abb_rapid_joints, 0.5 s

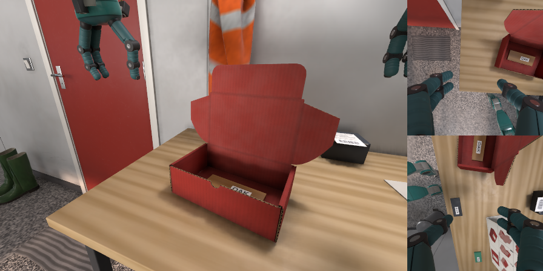R joints 87 66 -47 103 -84 108 -107, 465 -236 297, 1 0 -100, 96 -28 1, 80, tips 0 -49 145, 12 48 147, -12 48 146. L joints 91 61 -53 84 -94 98 -63, 573 247 288, 16 -4 -99, -25 -97 -1, 80, tips 0 49 145, 12 -48 147, -12 -48 147. Torso joints 463. Base. Camera 200 11 290, 93 11 -35, 12 -99 0
T_ROB_R: MoveAbsJ [87.2,66.5,-47.3,102.6,-83.8,108.4,-107.2], vmax, fine, tool0;
T_ROB_R: g_MoveTo 80.2;
T_ROB_R: Set_thumb [0.0,-49.2,145.3];
T_ROB_R: Set_index [11.5,48.0,146.7];
T_ROB_R: Set_middle [-11.5,48.2,146.2];
T_ROB_L: MoveAbsJ [90.9,61.5,-53.2,84.3,-93.8,97.8,-62.6], vmax, fine, tool0;
T_ROB_L: g_MoveTo 79.6;
T_ROB_L: Set_thumb [0.0,49.1,145.5];
T_ROB_L: Set_index [11.5,-47.7,146.9];
T_ROB_L: Set_middle [-11.5,-47.6,146.9];
Set_torso [463.0];
Set_base [0.0,0.0,0.0];

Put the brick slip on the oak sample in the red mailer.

T_ROB_R: MoveAbsJ [87.2,66.5,-47.3,102.6,-83.8,108.3,-107.3], vmax, fine, tool0;
T_ROB_R: g_MoveTo 80.6;
T_ROB_R: Set_thumb [0.0,-49.7,145.2];
T_ROB_R: Set_index [11.5,48.3,146.7];
T_ROB_R: Set_middle [-11.5,47.9,146.2];
T_ROB_L: MoveAbsJ [90.9,61.4,-53.2,84.2,-93.8,97.9,-62.6], vmax, fine, tool0;
T_ROB_L: g_MoveTo 79.8;
T_ROB_L: Set_thumb [0.0,48.9,145.5];
T_ROB_L: Set_index [11.5,-48.0,146.9];
T_ROB_L: Set_middle [-11.5,-48.0,146.9];
Set_base [-3.3,-79.2,7.6];
